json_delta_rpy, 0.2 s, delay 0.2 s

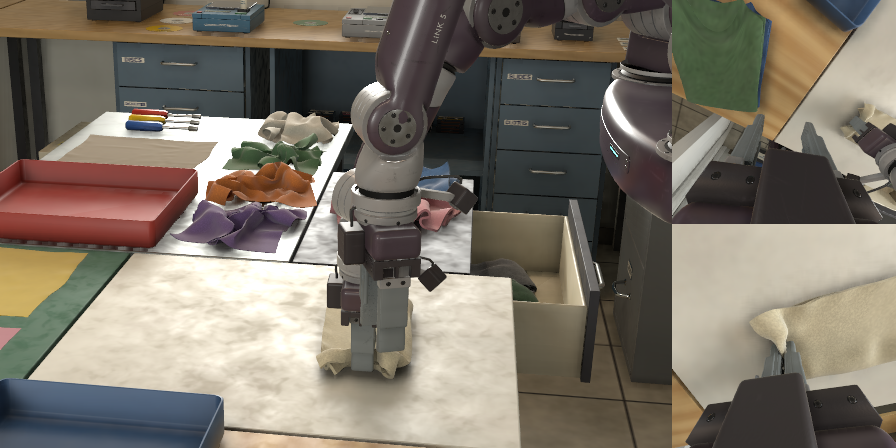R 442 82 820, 0 -8 -100, 0 -100 8, 9. L 406 304 973, 0 0 -100, 34 -94 0, 54. Base. Camera 343 1312 1456, 10 -93 -34, -99 -12 2

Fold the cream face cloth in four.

{"right": {"position": {"x": 0.1, "y": -5.5, "z": 12.3}, "rotation": {"roll": 1.9, "pitch": -0.2, "yaw": 0.1}, "grip": 0.07}}
